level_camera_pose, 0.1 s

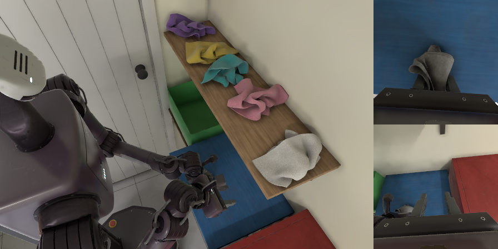R 95 733 278, 66 71 26, 37 0 -93, 40. L 16 978 432, 17 98 7, 38 0 -93, 36. Base. Camera 1800, -4 79 61, 100 5 0
R524683320566571526537500407040 L504745358517598507538500407036 B500500500

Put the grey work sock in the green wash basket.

L504745358517598507538500407030
